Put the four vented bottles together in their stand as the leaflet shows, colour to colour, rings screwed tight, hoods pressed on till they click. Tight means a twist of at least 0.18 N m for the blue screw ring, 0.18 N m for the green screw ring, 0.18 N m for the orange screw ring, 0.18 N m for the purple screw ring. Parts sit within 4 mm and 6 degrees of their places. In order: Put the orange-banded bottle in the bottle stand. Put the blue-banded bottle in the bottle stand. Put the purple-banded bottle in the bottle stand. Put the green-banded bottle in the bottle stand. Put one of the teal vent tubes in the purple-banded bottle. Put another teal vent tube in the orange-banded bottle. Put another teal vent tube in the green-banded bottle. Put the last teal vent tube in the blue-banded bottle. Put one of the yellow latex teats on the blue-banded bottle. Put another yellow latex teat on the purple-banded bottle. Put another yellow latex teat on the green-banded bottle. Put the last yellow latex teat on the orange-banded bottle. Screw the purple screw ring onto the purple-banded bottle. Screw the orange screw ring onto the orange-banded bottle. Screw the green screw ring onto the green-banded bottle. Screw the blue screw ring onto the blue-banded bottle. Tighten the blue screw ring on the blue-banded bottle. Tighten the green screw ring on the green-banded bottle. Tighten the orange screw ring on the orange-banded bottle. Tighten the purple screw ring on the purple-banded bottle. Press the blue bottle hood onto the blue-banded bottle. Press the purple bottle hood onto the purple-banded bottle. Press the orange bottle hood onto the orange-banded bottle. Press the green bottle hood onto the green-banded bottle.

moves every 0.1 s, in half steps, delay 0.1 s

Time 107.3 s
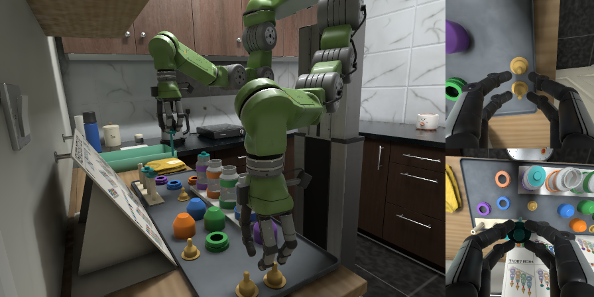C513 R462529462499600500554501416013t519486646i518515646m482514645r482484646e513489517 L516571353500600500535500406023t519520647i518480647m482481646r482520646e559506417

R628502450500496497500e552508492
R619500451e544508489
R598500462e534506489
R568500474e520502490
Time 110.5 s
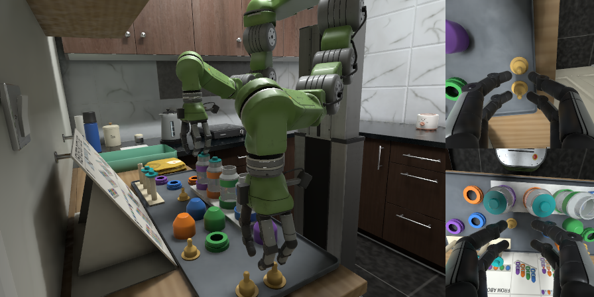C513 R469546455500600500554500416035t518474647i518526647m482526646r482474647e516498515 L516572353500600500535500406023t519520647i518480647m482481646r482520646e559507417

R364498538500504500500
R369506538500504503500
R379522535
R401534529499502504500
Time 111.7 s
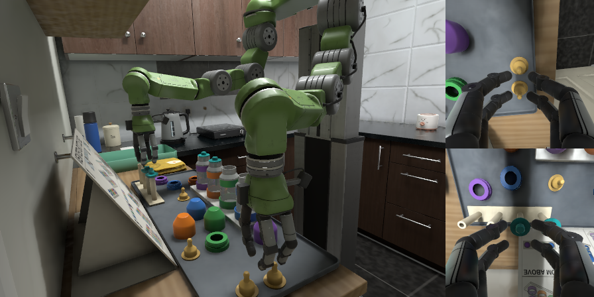C513 R432555465500600500552500414035t518474647i518526647m482526646r482474647e494494512 L516572353500600500535500406023t519520647i518480647m482481646r482520646e560507417

R499500504e494492495
Re494492498
R502498504
hold
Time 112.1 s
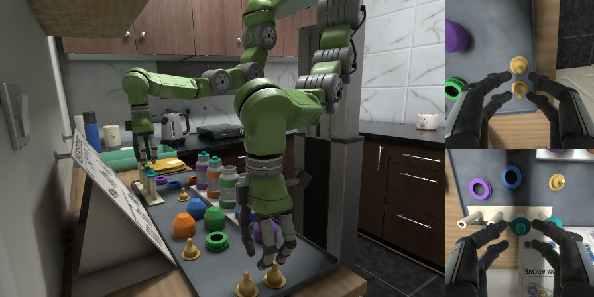C513 R432555465500600500552500414035t518474647i518526647m482526646r482474647e494493512 L515572353500600500535500406023t519520647i518480647m482481646r482520646e560506417

hold
R502512501
R500524500
R500530500
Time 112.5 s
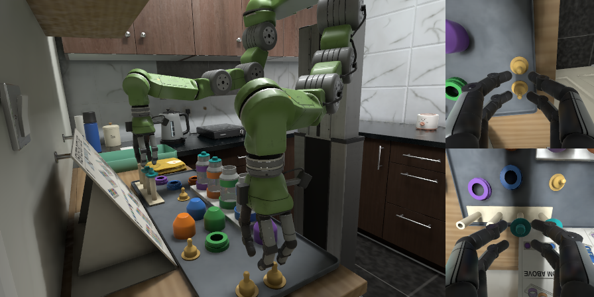C513 R432558465500600500552500414035t518474647i518526647m482526646r482474647e494494512 L516572353500600500535500406023t519520647i518480647m482481646r482520646e560506417

R499526502t500503500i500497500m500498500r500503500
R500518503500500500500t500508500i500492500m500492500r500508500
R502510504t500512500i500488500m500488500r500512500
Rt500511500i500489500m500489500r500512500
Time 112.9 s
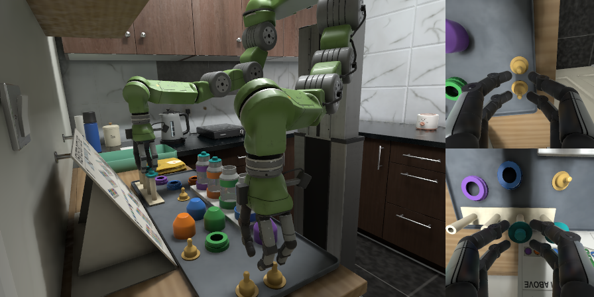C513 R431562464500600500552500414022t519481647i518520647m482520647r482480647e493495511 L516572353500600500535500406023t519520647i518480647m482481646r482520646e560506417

Rt500503498i500495498m500496498r500505498
Rt500504497i500492496m500493496r500506496
hold
Rt500503499i500494498m500495498r500505498
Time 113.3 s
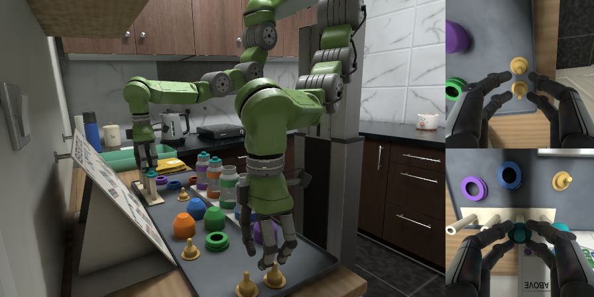C513 R431562464500600500552500414015t519485645i518515645m482516645r482484645e493496511 L516572353500600500535500406023t519520647i518480647m482481646r482520646e559506417

R502500504t500504499i500493498m500494498r500507498
R502488504t500505499i500492498m500492498r500508498
R502470504t500505498i500491497m500491497r500510497
R500434503t500505498i500490496m500490497
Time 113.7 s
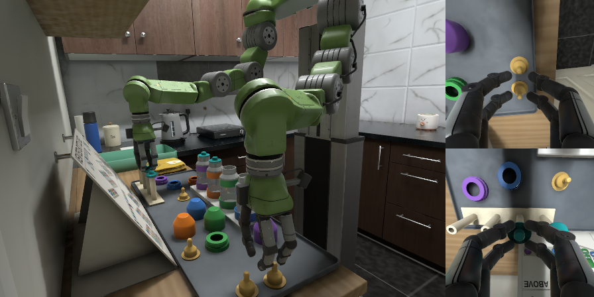C513 R432559465500600500552500414012t519486645i518515646m482515645r482483646e494495512 L515572353500600500535500406023t519520647i518480647m482481646r482520646e559506417

R502406501t500503499i500493497m500493498r500509497
R504388501t499504499i500491497m500492498r500510497
R511388499t499505498i500490496m500490496r500512495
R530406488t499507498i500488496m500489496r500513495e507448491 Le497500498
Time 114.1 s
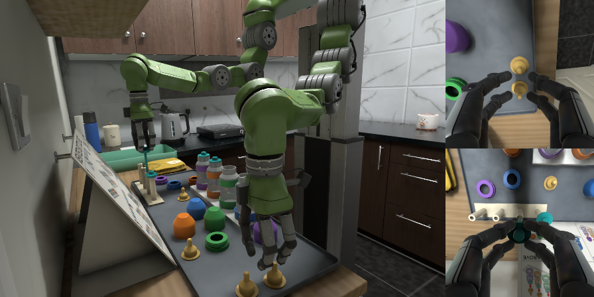C513 R432538464499600500552500414012t519486645i518514645m482515645r482483646e494487511 L516572353500600500535500406023t519520647i518480647m482481646r482520646e560506417

R553434478
R582466463501498498500
R605488453501496498500
R619496445501496498500
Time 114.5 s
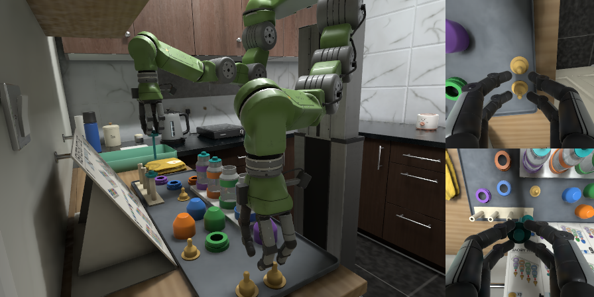C513 R450530455499600500553500415012t519486646i518514646m482514645r482483646e502484510 L516572353500600500535500406023t519520647i518480647m482481646r482520646e560506417

R623498444501496498500
R623500444
R621500445500496497500
R620498444
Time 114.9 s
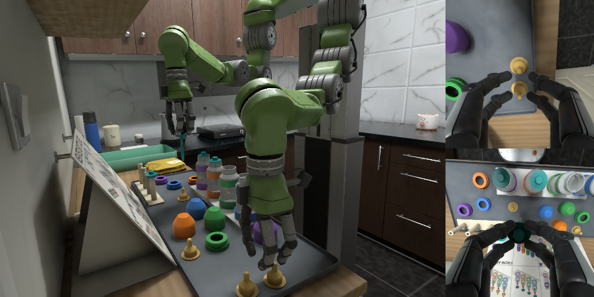C513 R473530445499600500555501416012t519486646i518514646m482514645r482483646e514487507 L516572353500600500535500406023t519520647i518480647m482481646r482520646e559506417

R620498444498496499500e547500478 Le497500498
R612500451t499505498i500491496m500491497r500511496
R599500458500496497500t499504498i500492496m500493497r500510496
R572498470t499505498i500491496m500491497r500511496
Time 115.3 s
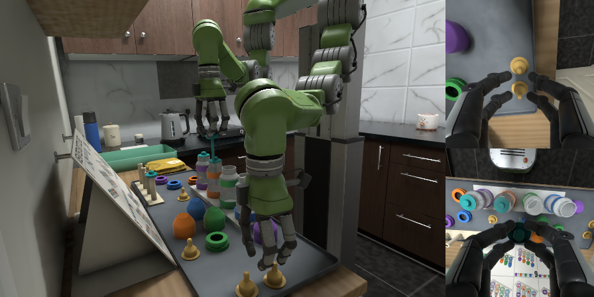C513 R496530434500600500557500418012t519486646i518514646m482514645r482483646e524488503 L516572353500600500535500406023t519520647i518480647m482481646r482520646e559507417

R543498480t499503498i500493497m500493498r500509497
R518498494
R506498502
hold
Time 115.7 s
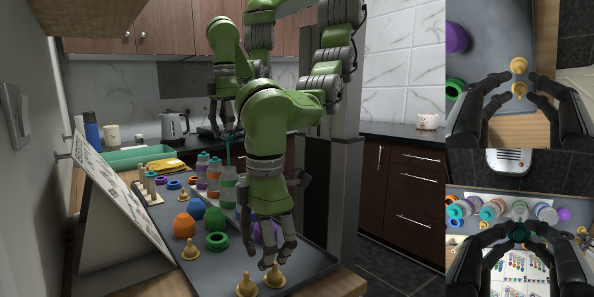C513 R501529431500600500557500418012t519486645i518514646m482514645r482483646e526488501 L516572353500600500535500406023t519520647i518480647m482481646r482520646e559507417

hold
hold
hold
R503520500
R501542498499500502500
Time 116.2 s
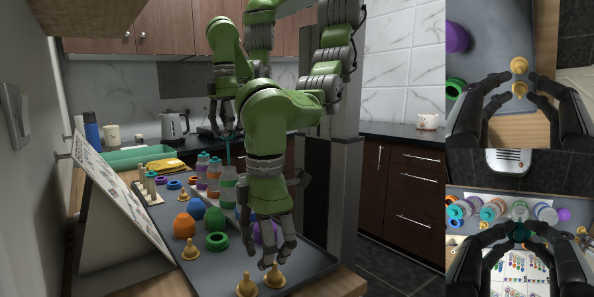C513 R501531431501600500557500418012t519486645i518514646m482514645r482483646e526489501 L516572353500600500535500406023t519520647i518480647m482481646r482520646e559507417

R500560500
R500566503
R502568504500500500500
R502560504t499505498i500491496m500491496r500511495
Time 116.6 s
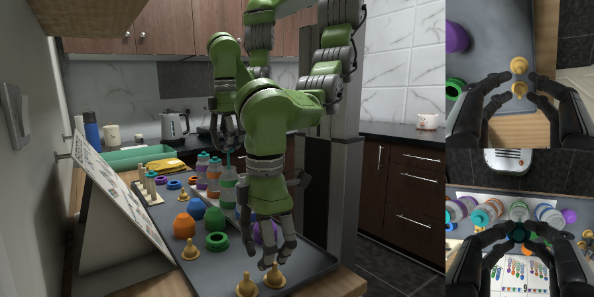C513 R501543430500600500557500418012t519486645i518514646m482514645r482483646e526497502 L516572353500600500535500406023t519520647i518480647m482481646r482520646e559507417

R502542504t499507498i500489496m500490496r500513495
R502526504m500489496r500514495
R500514503t499504499i500493497m500494498r500509497
R500508503
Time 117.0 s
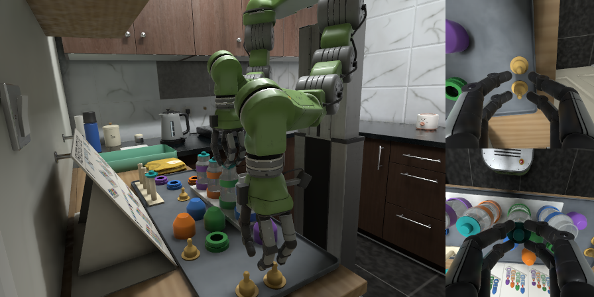C513 R502551430500600500557500418012t519486645i518514646m482514645r482483646e526501503 L516572353500600500535500406023t519520647i518480647m482481646r482520646e559507417

R500504503t499500500i500497499m500498499r500505498
R500504503t499494500i500505500m500505500r500498499
Rt499490501i500510501m500510501r500492500
R502500504t500489502i500511501m500511502r500491501
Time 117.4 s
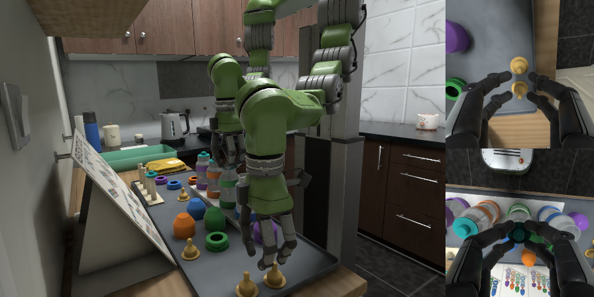C513 R501552430500600500557500418017t518483645i518516646m482516645r482483645e526501503 L516572353500600500535500406023t519520647i518480647m482481646r482520646e559507417

R502488504t500492501r500491502
R499476504t500497500m500503500r500492501
R491468505t500499500m500501500r500496501
R479470511r500499500
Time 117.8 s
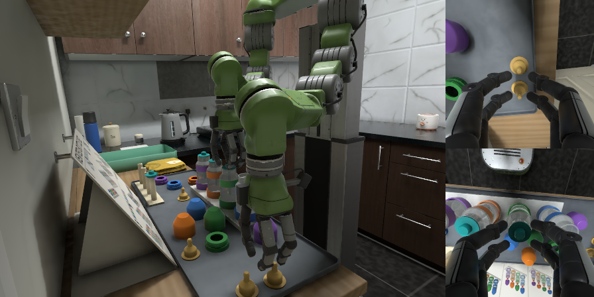C513 R501549430500600500557500418035t518474646i518525647m482525647r482473647e526499503 L516572353500600500535500406023t519520647i518480647m482481646r482520646e559507417

R454480520m500501500r500501500
R427492529500498500500
R402498535
R387500541500498500500r500501500
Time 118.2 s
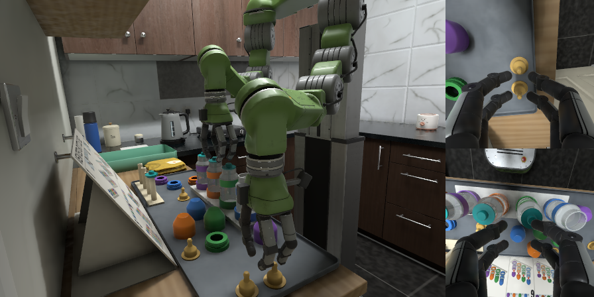C513 R490546434500600500558500419035t518474647i518526647m482526647r482473647e520497504 L516572353500600500535500406023t519520647i518480647m482481646r482520646e559507417

R382498545
R382498545499498502500e444476504 Le497500498
R382498545500496503500
R384502544
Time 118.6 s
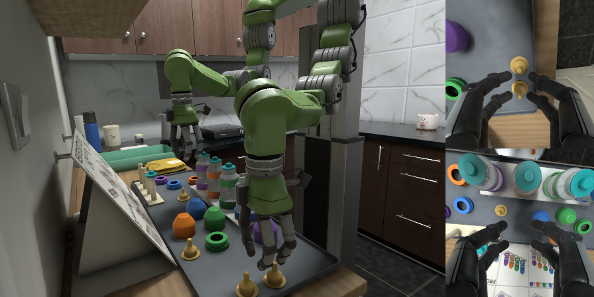C513 R464546443501600500559499419035t518474647i518526647m482526647r482474647e508493505 L515572353500600500535500406023t519520647i518480647m482481646r482520646e559507417

R392518540
R407534534499498502500
R433538527
R459532516
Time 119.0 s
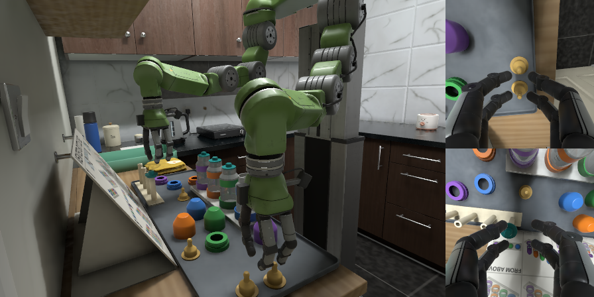C513 R443551450501600501560500420035t518474647i518526647m482526647r482474647e497491504 L516572353500600500535500406023t519520647i518480647m482481646r482520646e560507417

R483518509
hold
hold
hold
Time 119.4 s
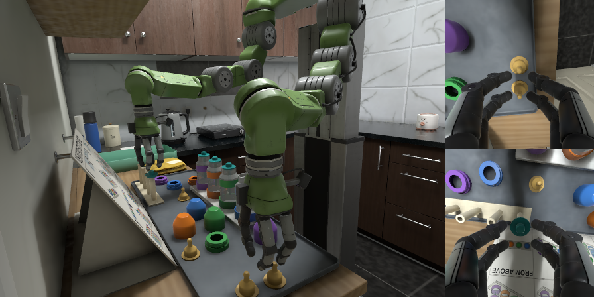C513 R439555451500600500561500420035t518474647i518526647m482526647r482474647e496491505 L516572353500600500535500406023t519520647i518480647m482481646r482520646e560507417

hold
hold
R499512502
R500524500
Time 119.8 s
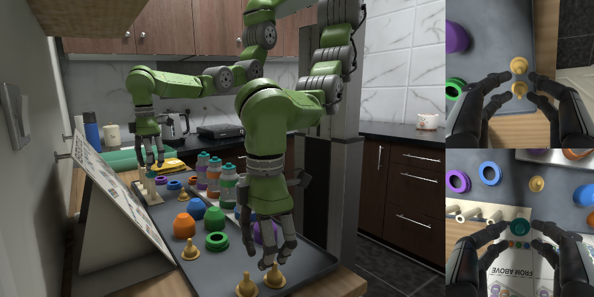C513 R439555451500600500561500420035t518474647i518526647m482526647r482474647e496492504 L516572353500600500535500406023t519520647i518480647m482481646r482520646e560507417

R502528501
R502524501t500503500i500497500m500497500r500503500
R502520504t500509500i500491500m500492500r500509500
R502512504t500512500i500488500m500488500r500512500
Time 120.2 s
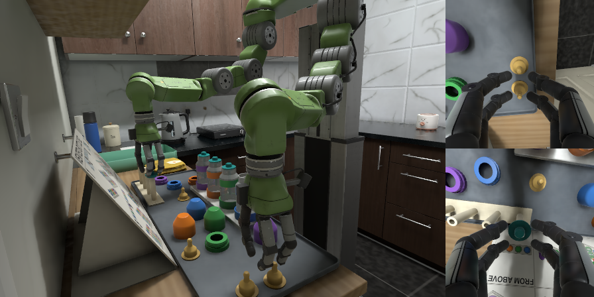C513 R439561451500600500561500420033t518476647i518524647m482525647r482475647e495493504 L516572353500600500535500406023t519520647i518480647m482481646r482520646e560507417

Rt500508500i500492500m500491500r500509500
Rt500503498i500494498m500494498r500506498
R502502504t500506496i500489495m500489495r500511495
R502502504m500489495
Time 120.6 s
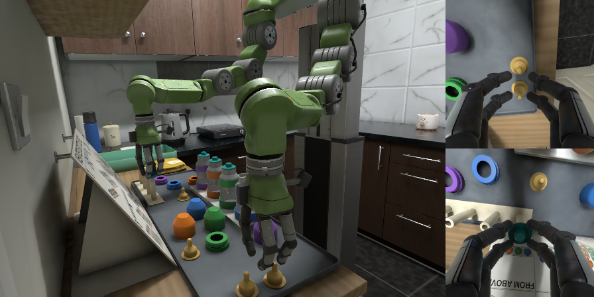C513 R439562451500600500561500420019t518483646i518518647m482519647r482482647e495493504 L516572353500600500535500406023t519520647i518480647m482481646r482520646e560507417

Rt500503499i500494497m500493497r500507497
R502500504t500503500i500494498m500494498r500507498
R502488504t500504499i500492497m500492497r500509497
R502466504t500505499i500491497m500491497r500510497
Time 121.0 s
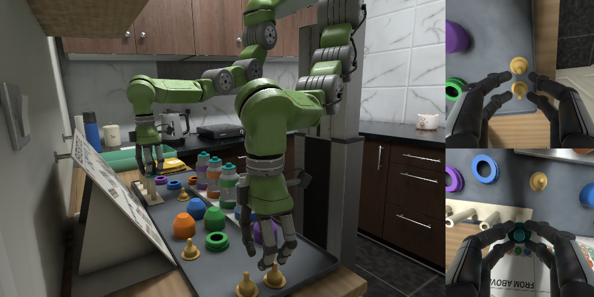C513 R439561451500600500561500420013t519486645i518515645m482515645r482484646e495493504 L516572353500600500535500406023t519520647i518480647m482481646r482520646e560507417

R502430504i500490497r500511496
R502400504i500492498m500492498r500510497e497482498 Le498490499
R507384501t500505498i500490497m500491497r500511496
R514386495t500506497i500489495m500489496r500513495
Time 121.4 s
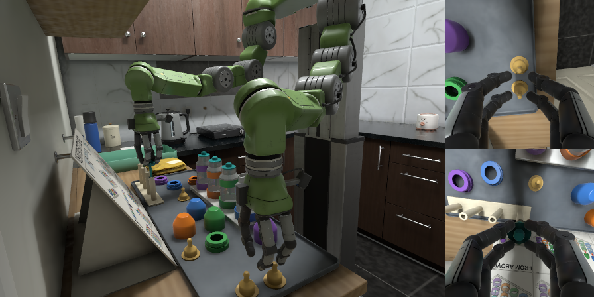C513 R439546451499600500560500420013t519486645i518515646m482515645r482484646e496490504 L515572353500600500535500406023t519520647i518480647m482481646r482520646e560506417

R535410484501498498500t500507497i500488495
R561442471
R591472455501498498500
R611488442501496498500
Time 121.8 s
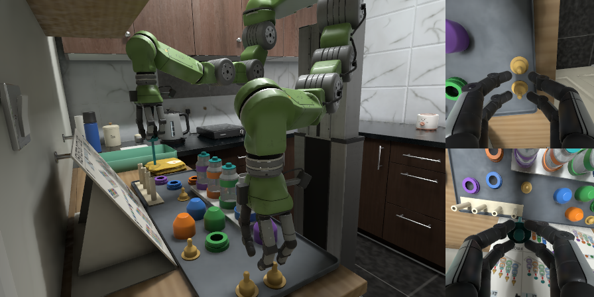C513 R448530446499600500561500421012t519486645i518514646m482515645r482484646e501485501 L515572353500600500535500406023t519520647i518480647m482481646r482520646e560506417

R622496438
R623498436500496500500
R622500438498496499500
R622500438498496499500t499505498i500490496m500491497r500511496
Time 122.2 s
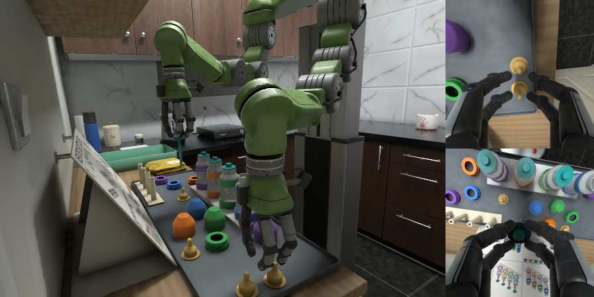C513 R473529432499600500563501423012t519486645i518515646m482515645r482484646e513487496 L516572353500600500535500406023t519520647i518480647m482481646r482520646e559506417

R621500439500496497500t499504498i500492496m500492497r500510496
R619498438t499505498i500490496m500491497r500511496
R611496442500496500500t499506498i500489496m500489496r500513495
R601498449t499505498i500490496m500491496r500511495
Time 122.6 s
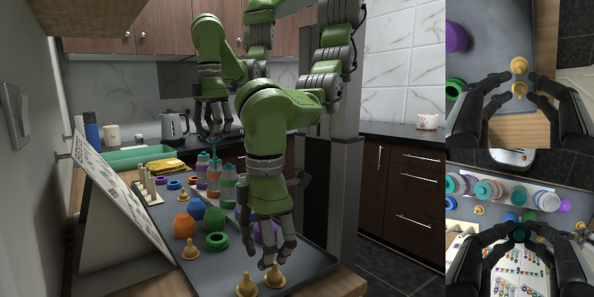C513 R498530419500600500565501424012t519486645i518515646m482515645r482484646e524487488 L516572353500600500535500406023t519520647i518480647m482481646r482520646e559506417

R574498464498498499500t499506498i500489496m500489496r500513495
R546498480t499507497i500488495
R519498495
R506498502t499504499i500493497m500493498r500509497
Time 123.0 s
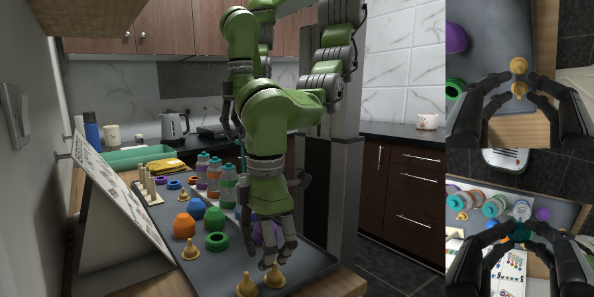C513 R512530411500600501566501425012t519486645i518514646m482515645r482484646e528487485 L516572353500600500535500406023t519520647i518480647m482481646r482520646e559506417

hold
hold
hold
hold
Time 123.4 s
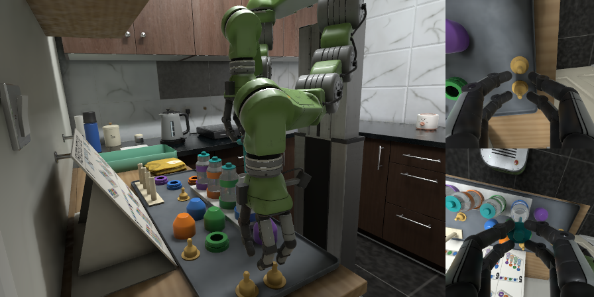C513 R512530411500600500566500425012t519486646i518514646m482515645r482483646e528487485 L515572353500600500535500406023t519520647i518480647m482481646r482520646e559506417

R502496504
hold
hold
hold
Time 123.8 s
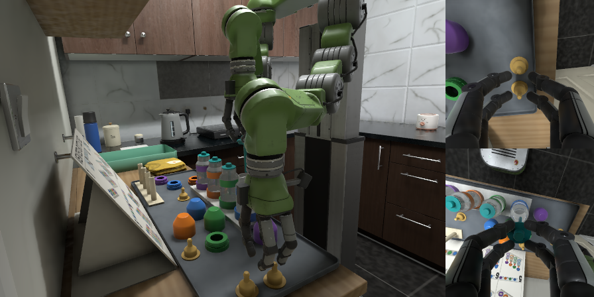C513 R512529411500600500566500425012t519486646i518514646m482515645r482483646e528487485 L516572353500600500535500406023t519520647i518480647m482481646r482520646e559506417

R502518504
R502540504 L502500504
R502560504 L502512504
R500566503 L500526503
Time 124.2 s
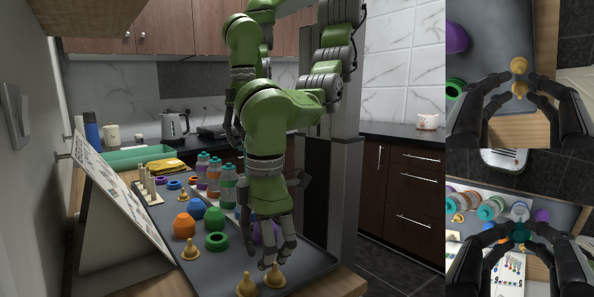C513 R512537411500600500566500425012t519486646i518514646m482515645r482483646e528491485 L516573353500600500535500406023t519520647i518480647m482481646r482520646e559506417

R500568503 L500530503499498502500
R500560503t500505497i500491496m500491496r500512495 L500526503t500497500i500503500m500502500r500498500
R502544504t500506498i500489496m500489496r500513495 L502518504t500495500i500505500m500504500r500495500
R502526504t500507497i500488495r500514494 L500510503t500495500i500505500m500504500
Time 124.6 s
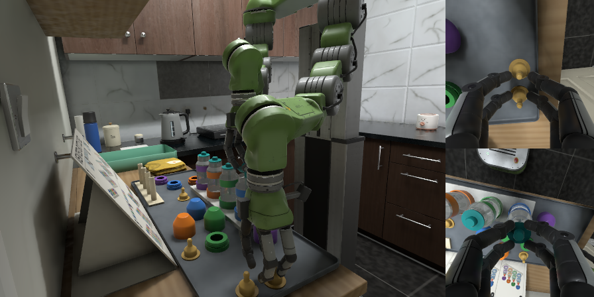C513 R512550411500600501566500425012t519486645i518514646m482515645r482483646e529497486 L516579353500600500536500407019t519517647i518482647m482482646r482518646e559507417

R502514504t499504498i500493497m500493497r500509496 Lt500495500i500505500m500505500r500495500
R501508506t499503499m500494498 Lt500495500i500505500m500505500r500495500
R502504504t499500500i500497499m500497499r500505498 L502498504t500495500i500505500m500505500r500495500
R500502503t499494501i500505500m500505501r500497500 Lt500495500i500505500m500505500r500495500
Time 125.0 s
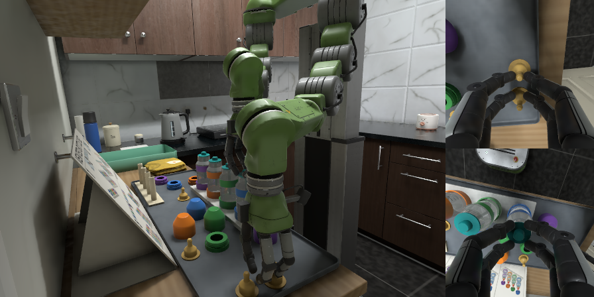C513 R512552411500600500566500425013t519486645i518514646m482515645r482483646e529498487 L515579353500600500536500407008t519511647i518487647m482488646r482512647e559507417

Rt500490501i500510501m500510501r500492500 Lt500499500i500501500m500505500r500495500
Rt500489501i500511501m500511501r500491500 L502496504t500500499m500505500r500495500
R502488504t500492501r500491501 L502486504m500505500r500495500
R501474506t500502500i500498500m500498500r500500501 L499470507t500496499i500505498m500502499r500498499
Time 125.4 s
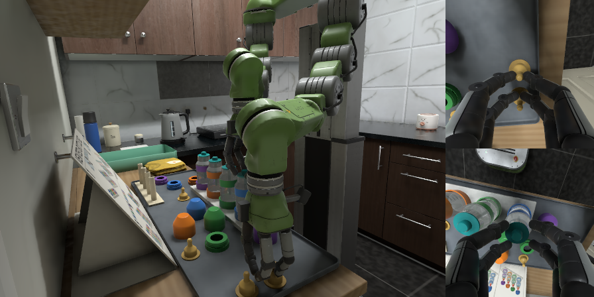C513 R512552411500600500566500425034t519475646i518524647m482525646r482476646e529498487 L516579353500600500536500407008t519512647i518487647m482493647r482507647e560508417

R495460509500498500500t500505499i500494499m500494499r500505499 L497440523t500492497i500511496m500507496r500493496
R486458515500494500500t500509498i500488497m500488497r500512497 L496412548500502500500t500488495i500516493m500512493r500488493
R467470530500488500500t500503500i500498500m500498500r500503500 L491390579t500488495i500517492m500513493r500487493
R446488547500482500500t500502500i500497500m500498500r500502500 L487380604m500512494
